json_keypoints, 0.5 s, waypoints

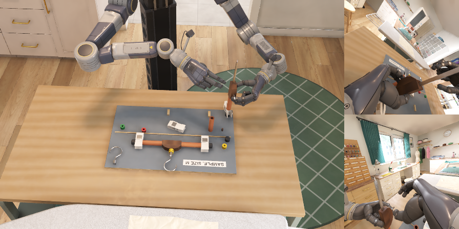R 532 8 257, 25 75 -61, 95 -6 32, 42, tips 15 18 124, 24 76 125, 6 75 125, -10 40 66, -22 39 60. L 537 83 163, -28 -94 -17, -94 24 25, 35, tips 15 -22 124, 24 -72 125, 6 -71 125, -10 -43 56, -22 -42 51. Base. Camera 1444 -514 1266, -61 22 -76, 34 94 0
{"right": {"points": [502.5, -82.9, 330.0, 502.9, 9.4, 247.3, 561.6, 5.9, 266.9], "thumb": [14.8, 18.5, 124.4], "index": [24.2, 75.6, 125.5], "middle": [6.3, 75.2, 125.3], "ring": [-9.9, 39.9, 66.1], "little": [-21.5, 38.9, 59.7]}, "left": {"points": [571.2, 196.2, 183.0, 511.6, 89.4, 169.4, 563.0, 76.5, 155.8], "thumb": [15.0, -21.6, 124.0], "index": [23.5, -72.1, 125.3], "middle": [5.8, -70.5, 124.9], "ring": [-9.9, -42.9, 55.7], "little": [-21.9, -42.1, 50.8]}, "base": [0.0, 0.0, 0.000]}

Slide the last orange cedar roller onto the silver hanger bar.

{"right": {"points": [558.2, -46.8, 316.3, 543.4, -26.2, 196.3, 588.3, -5.9, 204.7], "thumb": [14.9, 26.6, 123.3], "index": [23.0, 68.8, 124.3], "middle": [6.3, 68.7, 124.2], "ring": [-10.0, 40.2, 65.5], "little": [-21.3, 38.9, 59.7]}, "left": {"points": [570.7, 196.5, 183.2, 518.3, 87.9, 167.6, 555.2, 78.6, 157.7], "thumb": [17.0, -41.6, 119.0], "index": [22.5, -62.1, 123.3], "middle": [5.8, -61.5, 121.9], "ring": [-10.0, -43.1, 55.7], "little": [-21.2, -41.3, 51.3]}, "base": [0.1, 0.1, 0.000]}
